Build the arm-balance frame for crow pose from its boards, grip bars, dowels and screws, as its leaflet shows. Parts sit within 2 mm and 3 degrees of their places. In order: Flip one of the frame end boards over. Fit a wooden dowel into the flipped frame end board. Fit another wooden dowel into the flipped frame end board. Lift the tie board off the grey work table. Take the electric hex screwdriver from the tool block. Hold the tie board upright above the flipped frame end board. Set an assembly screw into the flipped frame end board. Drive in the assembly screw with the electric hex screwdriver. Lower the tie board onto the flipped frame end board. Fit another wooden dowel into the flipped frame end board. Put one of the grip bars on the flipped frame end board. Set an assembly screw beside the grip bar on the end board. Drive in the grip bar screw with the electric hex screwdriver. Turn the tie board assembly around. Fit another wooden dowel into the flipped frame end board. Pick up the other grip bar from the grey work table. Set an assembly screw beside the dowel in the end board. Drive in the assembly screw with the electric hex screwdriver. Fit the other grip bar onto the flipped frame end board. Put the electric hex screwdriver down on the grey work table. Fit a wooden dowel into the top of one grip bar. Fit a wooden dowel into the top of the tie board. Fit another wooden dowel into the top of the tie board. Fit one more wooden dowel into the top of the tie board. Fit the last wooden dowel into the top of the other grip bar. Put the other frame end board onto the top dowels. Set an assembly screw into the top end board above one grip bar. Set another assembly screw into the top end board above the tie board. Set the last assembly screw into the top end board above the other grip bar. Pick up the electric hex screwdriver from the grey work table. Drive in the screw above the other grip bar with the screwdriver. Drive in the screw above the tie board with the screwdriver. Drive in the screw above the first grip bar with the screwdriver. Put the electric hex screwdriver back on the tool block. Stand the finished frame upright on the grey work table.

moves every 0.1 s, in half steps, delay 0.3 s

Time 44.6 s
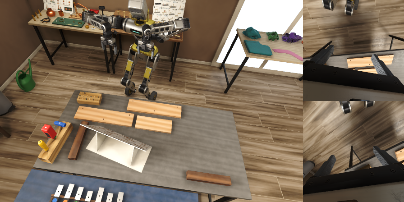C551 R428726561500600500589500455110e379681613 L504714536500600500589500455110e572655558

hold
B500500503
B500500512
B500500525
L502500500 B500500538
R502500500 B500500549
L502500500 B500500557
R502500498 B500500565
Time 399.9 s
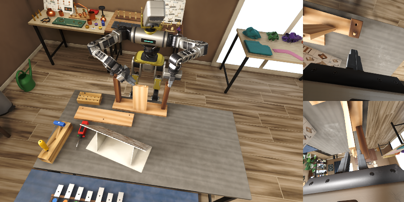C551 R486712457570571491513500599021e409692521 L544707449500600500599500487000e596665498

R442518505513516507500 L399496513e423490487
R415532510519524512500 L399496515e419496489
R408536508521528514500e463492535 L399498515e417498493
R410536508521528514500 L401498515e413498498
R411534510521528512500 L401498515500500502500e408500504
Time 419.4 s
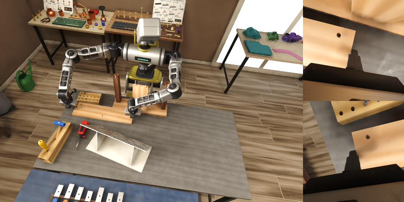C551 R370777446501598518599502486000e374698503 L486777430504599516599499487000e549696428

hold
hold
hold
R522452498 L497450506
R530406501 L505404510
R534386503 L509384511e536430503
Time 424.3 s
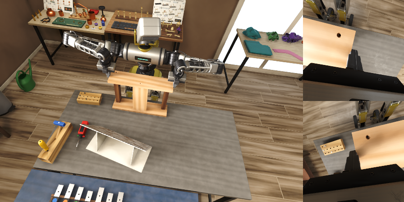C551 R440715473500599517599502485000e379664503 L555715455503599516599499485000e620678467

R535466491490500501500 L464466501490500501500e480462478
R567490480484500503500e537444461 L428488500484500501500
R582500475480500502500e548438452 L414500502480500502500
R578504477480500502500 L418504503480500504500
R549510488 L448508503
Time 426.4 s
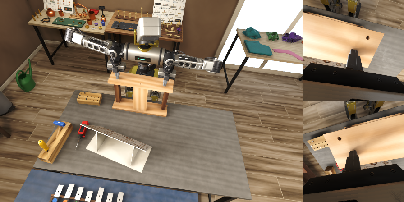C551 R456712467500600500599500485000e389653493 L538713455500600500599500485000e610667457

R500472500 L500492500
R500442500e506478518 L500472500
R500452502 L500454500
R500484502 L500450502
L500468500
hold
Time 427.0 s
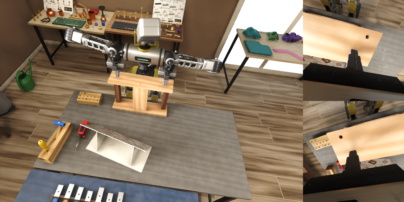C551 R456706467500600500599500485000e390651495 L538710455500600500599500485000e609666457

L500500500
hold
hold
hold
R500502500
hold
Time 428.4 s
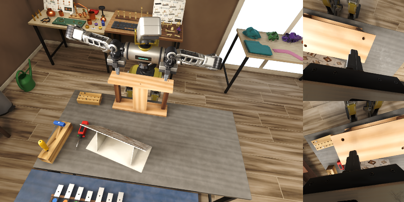C551 R457705472500600501599500486000e390650498 L539703460500600501599500486000e609664461

B438499509
B437499509
B440500509
B445500509
B452500508
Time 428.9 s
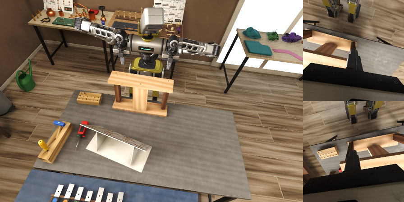C551 R463704501500600500599500489000e395650523 L545703492500600500599500489000e615664493

B462499506
B473500504
L500502496 B486500502
hold
hold
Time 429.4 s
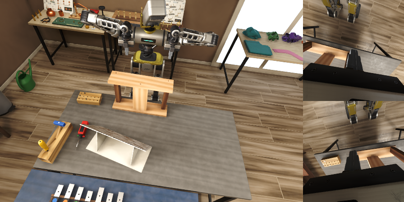C551 R468704526500600500600500492000e400650548 L551702519500600500600500492000e621664524

hold
hold
hold
hold
hold
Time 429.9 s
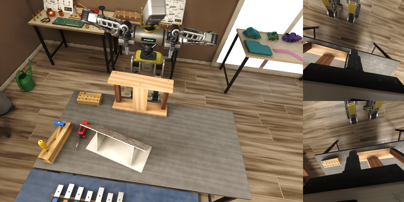C551 R469704527500600500600500492000e400650551 L551703521500600500600500492000e621664528

R468526477496508502520 L526526474
R434550452490516505500 L553552445
R421560443488518505500 L562564434
R421560445488518505500 L563562436
R421560445488518505500 L563562436
R421560443486518505500e472548525 L565562436
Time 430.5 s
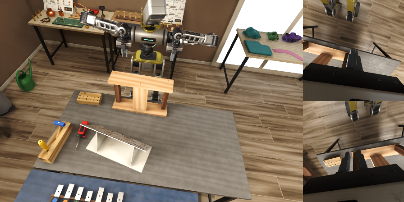C551 R462710523499600497599501486020e396655553 L556708515499600500600501492000e625670530

R421560443487518507500e476540524 L565562436498502498500
R421560445489518507500e480538520 L563562436
R421560443488518505500e485540513 L562562434
R419560443486518505500e487542513 L564562434
R419560443487518507500e489538509 L564562434
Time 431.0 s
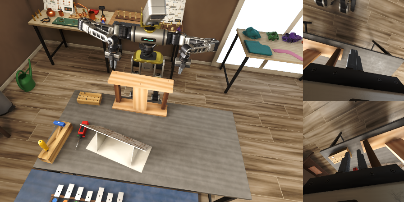C551 R440726507493599487595503469020e387669559 L573725498499600501600501491000e633682538

R421560443487518507500 L562562434
R421558443488518505500 L562562434
R419558445488518505500e496530496 L562564434
R419560445486518505500 L562562434
R419560443486518505500 L559558439498502498500
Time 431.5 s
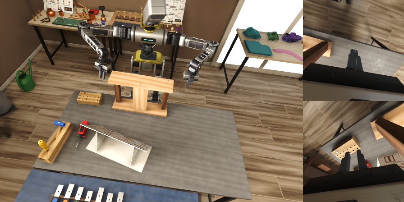C551 R419743492485596479588503453020e384679561 L590742481500600501600500491000e633687538

R421558443486518505500 L537536463
R423560445488518505500 L513512487
R436566455490514505500
R455566468492510505500
R476542482494506503500 L500500498
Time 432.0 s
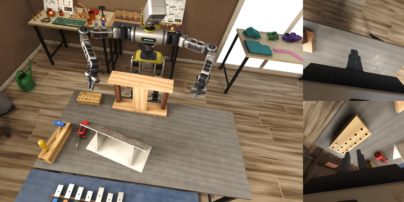C551 R397759477476593472579501439020e385685557 L605757466500600501600500490000e630690532

hold
R500500498
hold
hold
hold
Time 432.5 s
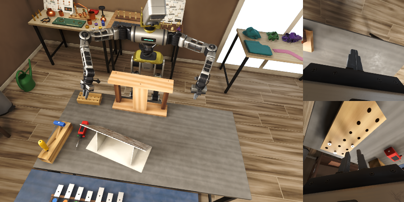C551 R386771470471591469573500432020e387690550 L605757465500600500600500490000e630690532

hold
R500498498
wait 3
R500516500
R500530500
R500534500
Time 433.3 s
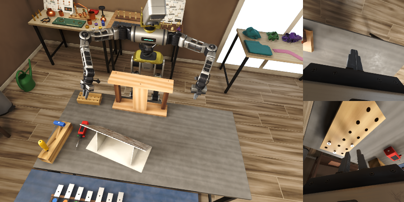C551 R386771470471591469573500432020e387690550 L605757465500600500600500490000e630690532

R500528500
R500516500
R500506500
hold
hold
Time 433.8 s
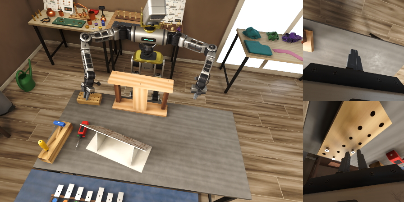C551 R386778470471591469573500432020e388692548 L605757465500600500600500490000e630690532

R500500500500500500480
hold
hold
hold
R500496500
R500476500
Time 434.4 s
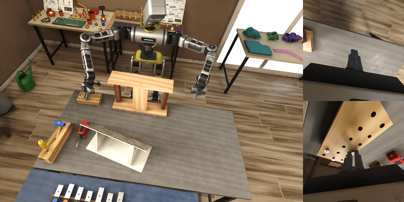C551 R386778470471591469574500432008e388692548 L605757465500600500600500490000e630690532

R500456500
R500448500
R500446500
R502440500
R508434499500498500500
R524428498502492502500
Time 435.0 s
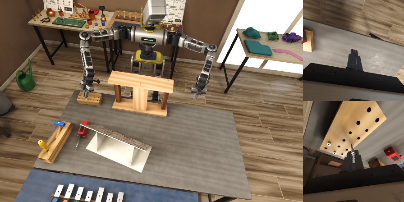C551 R386771470471591469574500432008e387690551 L605757465500600500600500490000e630690532

R542424498504486504500
R556420497502482504500
R564418496502478504500e506468495
R568418496504478504500
R570418496504478504500
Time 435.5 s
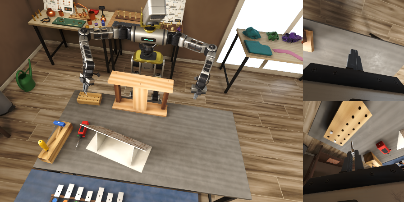C551 R391752470472591468577502437008e385685554 L605757465500600500600500490000e630690532

R570418496504478502500
R568416496504478502500
R568416496504478504500
R568418496504476504500e526456474
R568418496504476504500e530454473
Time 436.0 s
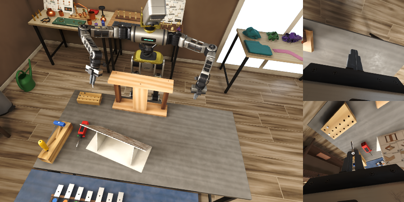C551 R410729469476591465589506454008e388677551 L605757465500600500600500490000e630690532

R570420496504478504500e532456473
R574426496504478502500e536460471
R578432495504478498500e538462471
R586444496504478496500e541466468
R592454496505478493500e545470466
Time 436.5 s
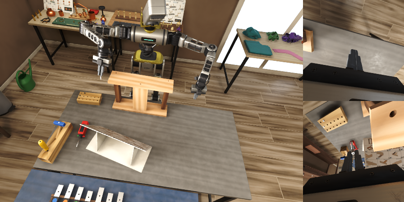C551 R429706468481591464596510475008e395666544 L605757465500600500600500490000e630690532

R600466495507480491500e549476464
R604474497507480487500e551480463
R608480497507478487500 Le498492500
R610484496507478487500
R610488496505478488500
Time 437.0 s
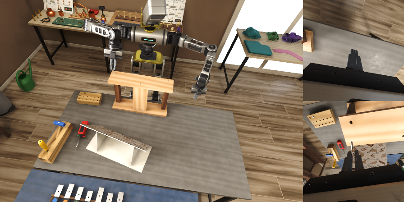C551 R453692467492594466600507495008e407657535 L605757465500600500600500490000e630690532

R610494496501476490500
R610496498497476492500
R608500501497474494500e564494474
R608504501496472496500e566494476
R608508499492472499500e568500476
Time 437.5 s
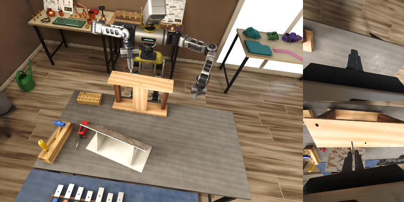C551 R483688466509595471599496517008e423654524 L605757465500600500600500490000e630689532

R608510499490472499500e572504478
R608510501490472499500e575506481
R608510501490472499500e579506485
R608510501492472499500e583510489
R606510501492472499500e584514493
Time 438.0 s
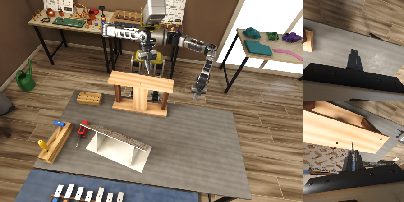C551 R513689466519594470591495542008e442654517 L605757465500600500600500490000e630689532

R598514501492474501500e576516499
R568530500494482499500
R536542501496490498500
R510532499
hold
